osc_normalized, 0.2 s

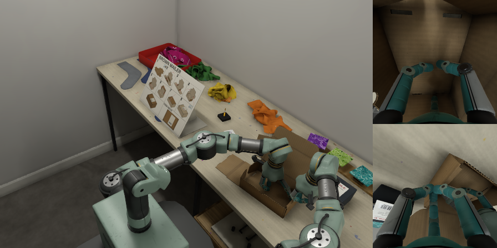R 621 -174 78, 9 15 -98, -15 98 14, 0, tips 0 -10 147, 4 1 143, -8 0 145. L 620 -43 15, 7 -1 -100, 76 65 5, 69, tips 0 12 144, 3 -10 144, -90 -53 133. Base. Camera -150 -433 984, 48 61 -63, 80 -60 3

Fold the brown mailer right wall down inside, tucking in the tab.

[0.000, -0.003, 0.001, 0.000, 0.000, 0.000, 1.00, 0.000, 0.000, 0.000, -0.019, 0.007, -0.012, 0.000, 0.000, 0.000, 0.007, -0.023, 0.001, -0.040, -0.025, -0.010, -0.22, 0.000, 0.000, 0.000, 0.000, 0.000, 0.000, 0.000, 0.000, 0.000, 0.000, 0.000, 0.000]
